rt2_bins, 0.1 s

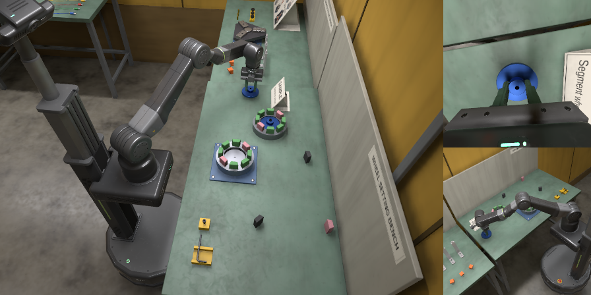R 497 578 900, 0 0 -100, 100 -5 0, 33. Base. Camera 508 -704 1949, -8 63 -77, 99 13 0

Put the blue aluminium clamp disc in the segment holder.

0 126 115 142 128 128 136 201 128 128 128
